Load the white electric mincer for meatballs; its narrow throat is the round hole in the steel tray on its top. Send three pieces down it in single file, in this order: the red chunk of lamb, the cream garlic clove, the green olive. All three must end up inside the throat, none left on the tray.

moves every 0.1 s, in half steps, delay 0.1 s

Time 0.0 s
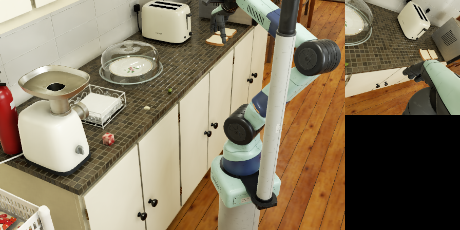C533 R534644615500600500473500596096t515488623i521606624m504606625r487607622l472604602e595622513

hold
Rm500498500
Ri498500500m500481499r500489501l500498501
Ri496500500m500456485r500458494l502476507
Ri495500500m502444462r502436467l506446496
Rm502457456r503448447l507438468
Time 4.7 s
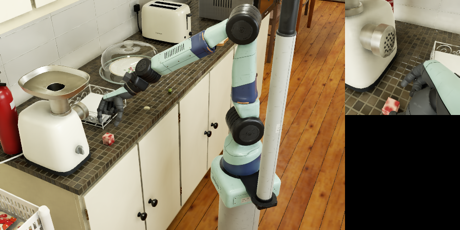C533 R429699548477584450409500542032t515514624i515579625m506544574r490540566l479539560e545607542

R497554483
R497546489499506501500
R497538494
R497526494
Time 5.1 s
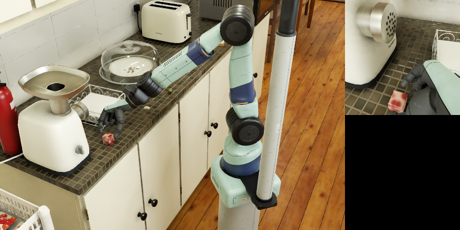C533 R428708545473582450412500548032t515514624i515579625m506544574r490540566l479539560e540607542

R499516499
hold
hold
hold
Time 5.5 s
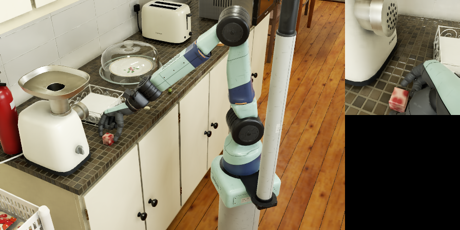C533 R428711544473582450412500548032t515514624i515579625m506544574r490540566l479539560e537608542

R500502500t500505500i500495500
R500504500
R500506500i500495500
R500506500t500504500i500495500
R500506500t500504500i500495500
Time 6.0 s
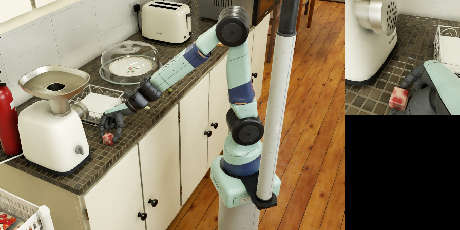C533 R428711544473582450412500548025t515519624i515574625m506544574r490540566l479539560e537608542

Rt500504500i500495500
Rt500504500i500495500
Rt500504500i500495500
Rt500501500i500499500
Rt500505499i501495499m500500499r500500499l500500499
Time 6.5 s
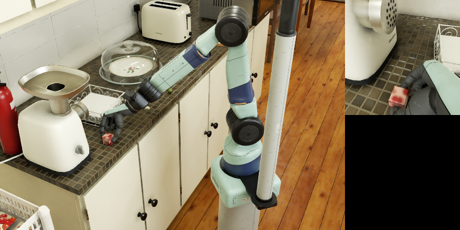C533 R428712544473582450412500548018t515523625i515569626m506544574r490540566l479539560e536608542

Rt500507498i501493498m500500497r500500497l501500497
R500498500
R503482503500498500500t500508498i500492498m500500497r500500497
R504462507m500500497r500500497l501500497
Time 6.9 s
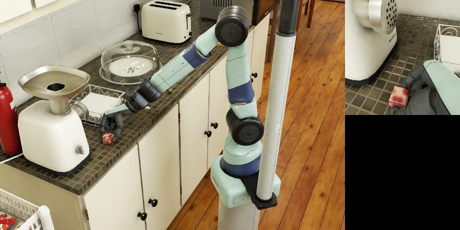C533 R428712544473582450412500548017t515524624i516568625m506544572r490540563l479539557e536608542

R505432514500494500500m500500497
R507408518500492500500m500500497r500500497
R507388521500490500500t501507499m500500497r500501497l500501498
R507376521500490500500
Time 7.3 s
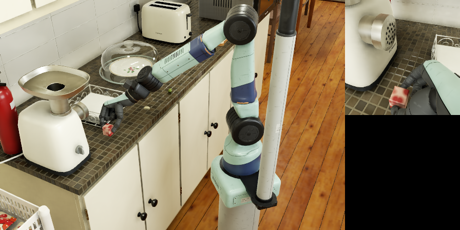C533 R429700547474582449410500545017t515524624i515568625m506544568r490540560l479539555e543607542

R504372521500490500500m500500497
R501370521500490500500
R498370518499490499500m500501498r499501499l500501499
R496368515500488500500
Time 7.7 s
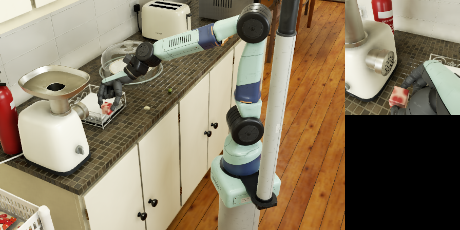C533 R429679550477582447408499539017t515524624i515568625m506544565r490541559l479540553e553606543

R494368514500488500500
R491368514500488500500
R489368511500488500500
R484368510500490500500
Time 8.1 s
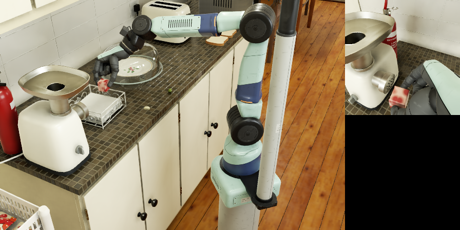C533 R428656552481582446406500533018t515524624i515568625m506545564r490542558l478541552e556606543

R475370502500490500500
R463376494500490500500
R445390481499488499500e420504492
R430406468500488500500e403508489
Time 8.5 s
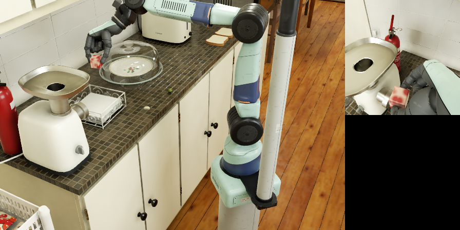C533 R424635553484582445404500527018t515524624i515568625m506545564r490542558l478541552e550606543

R416438453500490500500
R413468448499492501500
R422494451
R433508457
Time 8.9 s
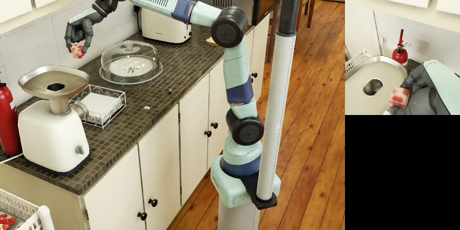C533 R411624545488582444402500522018t515524624i515568625m506545564r490542558l478541552e534608541

R450512465
R462512475
R478508486
hold
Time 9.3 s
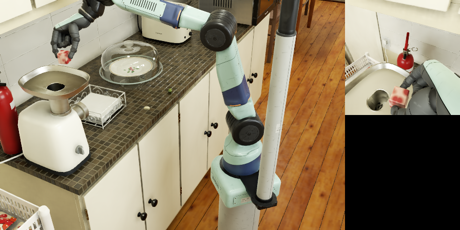C533 R402626540488582444402500521018t515524624i515568625m506545564r490542558l478541552e526610540

R497502497
hold
hold
R493504484
R488510467
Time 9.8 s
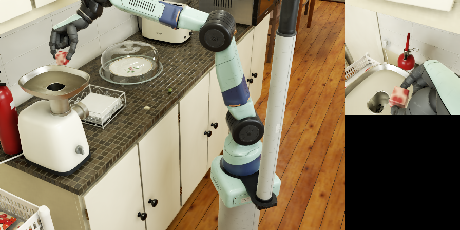C533 R401627539488582444402500521018t515524624i515568625m506545564r490542558l478541552e525610540

R481516446
R480522439
R478530440
R482538450
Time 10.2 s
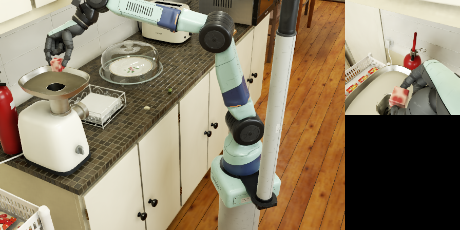C533 R398629530488582444402500521018t515524624i515568625m506545564r490542558l478541552e524611539

R488544467
R493546482
R497542491
R500536497e503500492
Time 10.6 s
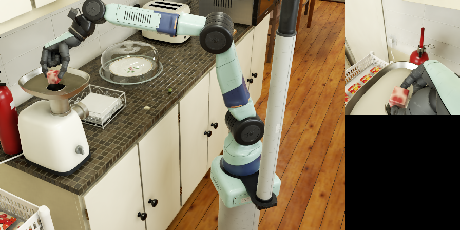C533 R396637525488582444402500521018t515524624i515568625m506545564r490542558l478541552e524611537

R500528500
R500522500
R500514500
hold
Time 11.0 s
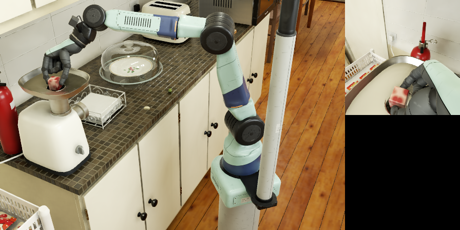C533 R396642525488582444402500521018t515524624i515568625m506545564r490542558l478541552e524611536

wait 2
Rt500506499i501494499
R500498500t500502500i500498500
R500496500t500499500i500501500
Rt500497500i500503500
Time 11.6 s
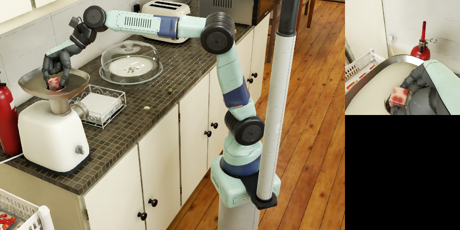C533 R396642525488582444402500521018t515524624i515568625m506545564r490542558l478541552e525611536

R500496500t500495500i500505500
Rt500492500i500509500m500499504r500500502l500498502
Rt500495500i500507500m500500506l501498503
Rm500500506r500499506l501499506
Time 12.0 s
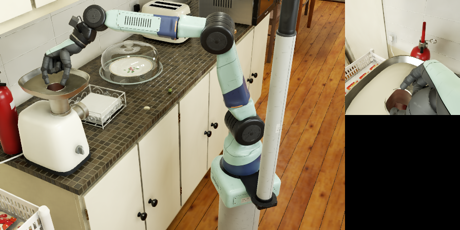C533 R396641525488582444402500521026t515519624i514574625m506544565r490542558l478541553e525611536

Rm500500506
R501498501t500507500i500495500m500499505r500499505l500500504
R507486507500504500500t500506500
R515472516500510500500i500495500r500500502
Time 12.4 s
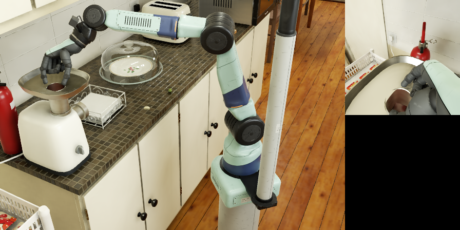C533 R396641525488582444402500521029t515517624i515577625m506544573r490540564l479539558e524611536

R535456533501520499500t500501500
R556452552501528499500t501504499i501495499m500500499r500500499
R580456568501536499500t500502500i500497500m500501500r500500501
R594468579500540500500t500503500i500496500m500500499r500500499
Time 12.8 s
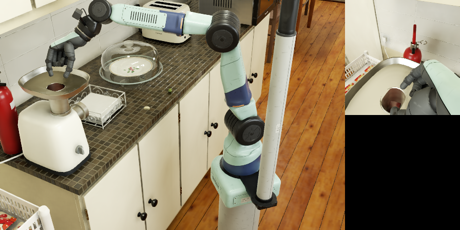C533 R401635529483582445405500530021t515522624i515572625m506543574r490540566l478539559e530609537

R601484584500542500500t500500501i500499501m500500501r500500501
R600500586500542500500t500503500i500496500m499500500r500500499
R599518585501544499500t500499500i500501500m500500501r500500501
R598534584501544499500i500501500
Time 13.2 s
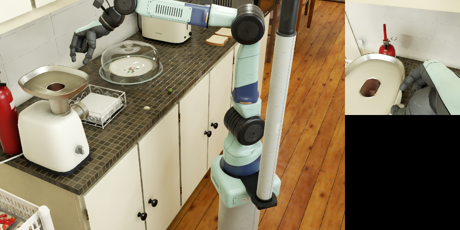C533 R416631543470582451415500552017t515524625i515569626m506543574r490540566l478539559e550606543

R593550582501544499500t500499500
R589562578501542499500
R584572575501542499500e585518515
R580578571501542499500e575518505
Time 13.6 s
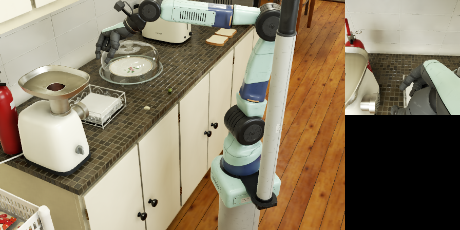C533 R432639558459582460431500572018t515524624i515570626m506543574r490540566l478539559e569608549

R575586569501544499500e565516495
R573590566501544499500
R571592565501544499500
R570594563500544497500
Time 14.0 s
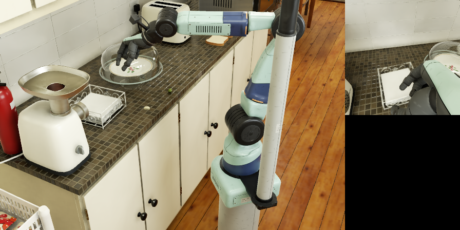C533 R445653570450582472451500587018t515524624i515570626m506543574r490540566l478539559e581611549

R570594563500542497500
R568596562500542497500
R567594563501542499500e508504465
R566594562501544499500
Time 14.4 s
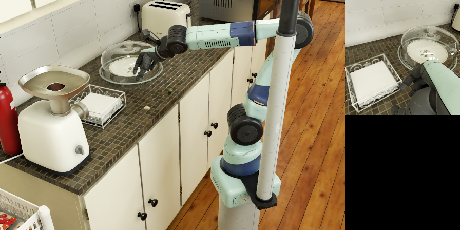C533 R456668582446583485474501597018t515524624i515570626m506543574r490540566l478539559e586613542

R563588559501538499500
R559582555500532500500
R552570547500522500500
R542560540500514500500
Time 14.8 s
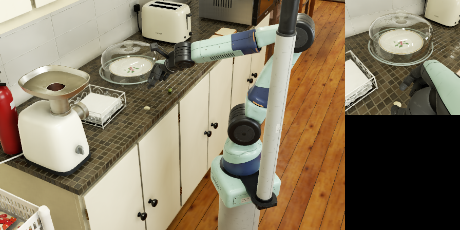C533 R467684592444583498496500600018t515524624i515570626m506543574r490540566l478539559e585612537

R533546532
R524534524
R514520514
hold
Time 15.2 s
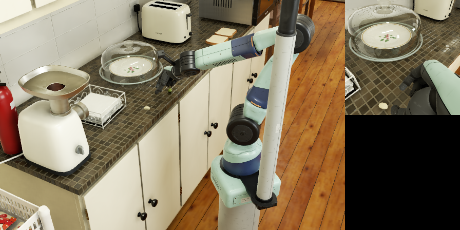C533 R473693598444583501502500600018t515524624i515570626m506543574r490540566l478539559e583612534

R501502501
hold
hold
R486514500t500501500i500499500
R469528500
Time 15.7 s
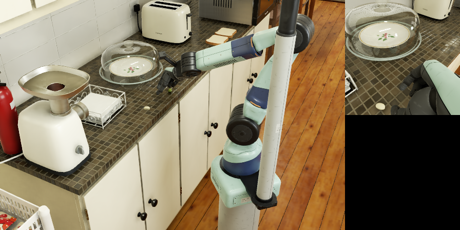C533 R474694599444583501502500600018t515524624i515570626m506543574r490540566l478539559e583612534

R452550499500502500500
R446560499
R452568499500504500500
R460568499
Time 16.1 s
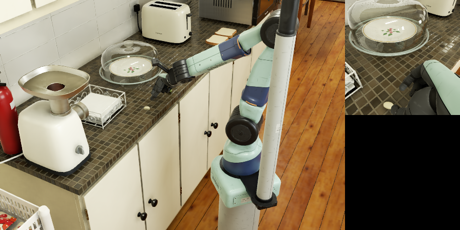C533 R467702599444583502503500600016t515525624i515569626m506543574r490540566l478539559e571608536

R473562498
R483554500
R490542498
R494530500
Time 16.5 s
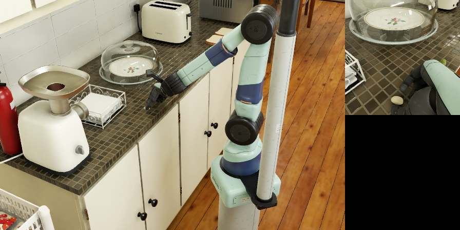C533 R462712599444583502504500600016t515525624i515569626m506543574r490540566l478539559e557606541

R497518500
hold
hold
hold
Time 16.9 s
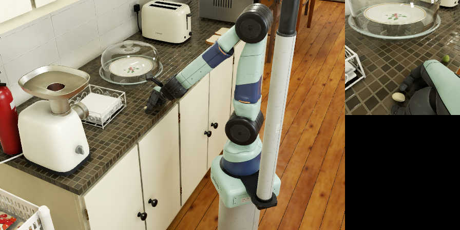C533 R462715599444583502504500600016t516525624i515569626m506543574r490540566l478539559e553606543

Rt500504500i500494500
hold
Rt500505500i500493500
Rt499504500i500493499
Rt499504500i500493499
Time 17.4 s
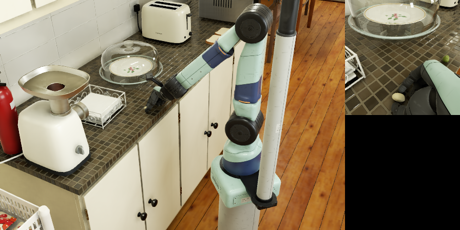C533 R462715599444583502504500600010t516529624i516565626m506543574r490540566l478539559e553606543

Rt499504500i500493500
Rt499505500
Rt499501500i500499500
Rt500505498i501496498m500500499r500500499
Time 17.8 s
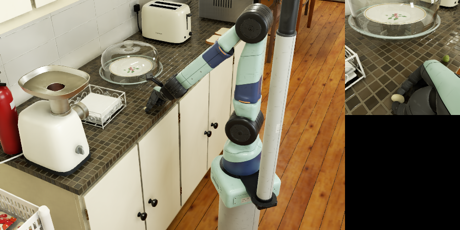C533 R462715599444583502504500600005t516531625i516559626m506543574r490540566l478539559e553606543

Rt500506498i501494498m500500497r500500497l501500497
Rt499508498i501493498
Rm500500497r500500497
Rm500500497r500500497l500500498
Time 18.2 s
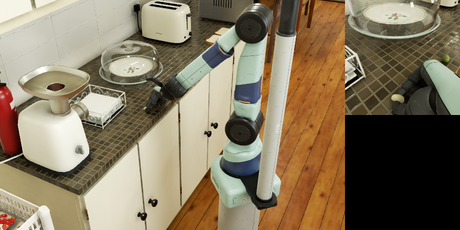C533 R462715599444583502504500600004t516532625i516557626m506543572r490540564l479539557e553606543

Rm500500497l500500498
Rm500500497r500500497l500501498
hold
Rm500501498r500501498l500501499
hold
R500498500
R497482497
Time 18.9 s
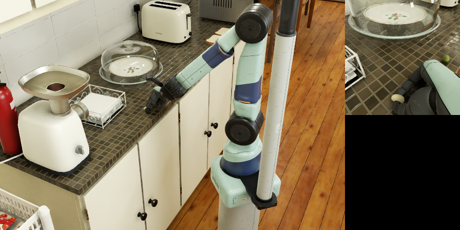C533 R462715599444583502504500600004t516532625i516557626m507545567r490541559l478540554e553606543

R494460491
R486430480t501506499i501495499r500501500
R479408470500498500500m500499500
R470390460500496500500m500499501r500500501e570508483
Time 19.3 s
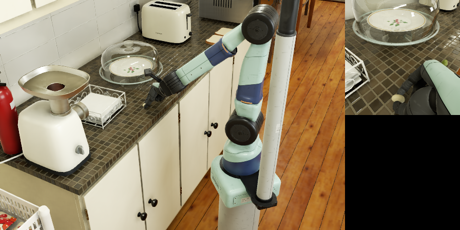C533 R460708597444583503505500600004t514532625i516558626m507545567r490541559l478540554e558606541

R464382454l501500501e562508492
R457380450499494499500
R456380448
R453382448499494499500
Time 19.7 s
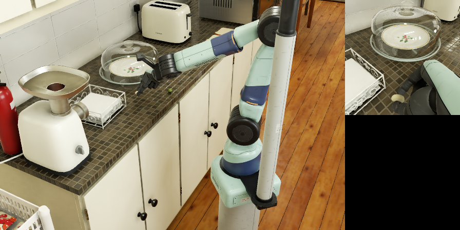C533 R454688590444583501502500600003t515532625i516558626m507544568r490541560l479540555e568608539

R453382446500494500500
R451382447500494500500
R451382447t502505498
R451384447500496500500
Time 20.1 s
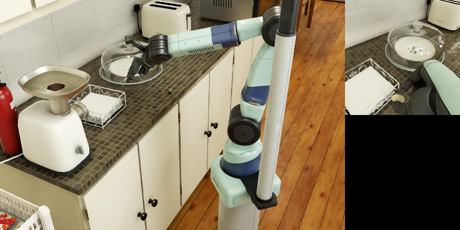C533 R446668581445583499499500600003t515532625i516558626m507544568r490541560l479540555e571608540

R449386444500494500500
R446390441
R440394435500494500500
R436402428500496500500
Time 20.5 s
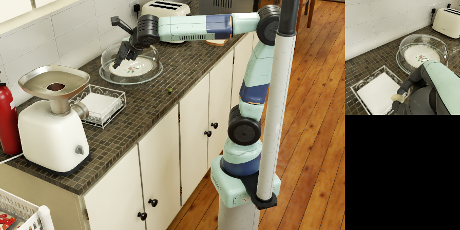C533 R438649571445583498497500600004t516532624i516558626m507544568r490541560l479540555e566607541

R430410423500494500500
R424424415
R419438408500494500500
R415458404
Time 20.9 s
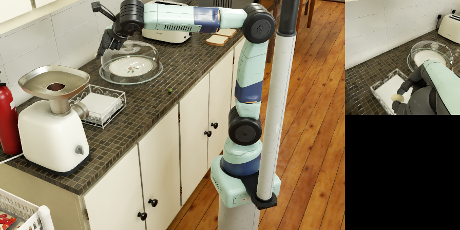C533 R426634558445584497494500600004t516532624i516558626m507544568r490541560l479540555e554606543

R414474400500494500500t501506499i500494498
R414490402t501507499m500500499r500501499l500500499e394516486
R417502405500494500500
R425514414i501494498
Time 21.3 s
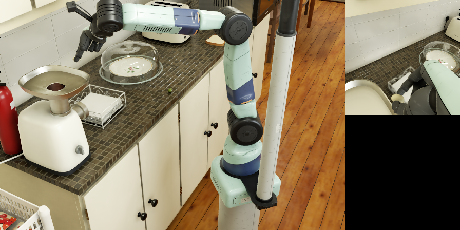C533 R411629541446584495491500600004t516532625i516557626m507544568r490541560l479540554e536608543

R433526423t501506498
R447536437500498500500
R458544451i501495498
R472548468l500500501
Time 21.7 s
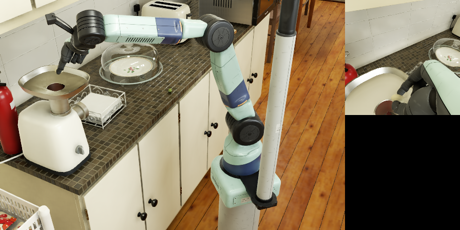C533 R401634528446584494489500599004t516532625i516557626m507544567r490542560l479540554e521612539

R483548480m500500501r500500501
R492540491t500505499
R497530497
R500518500
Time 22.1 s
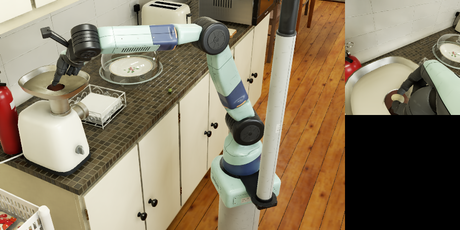C533 R398641525446584494489500599004t516532624i516558625m507544568r490542560l478540555e518613538

hold
hold
hold
Rt500504499i500497499
R500498500t500501500i500499500
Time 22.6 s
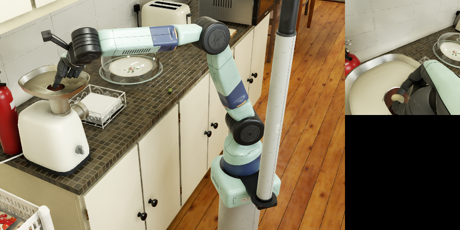C533 R398643525446584494489500599004t516532625i516557625m507544568r490542560l478540555e518613538

R500496500t500499500i500501500
R500496500t500497500i500503500
R500496500t500495500i499505500
Rt500493500i499509500m500500502r500500502l500500502
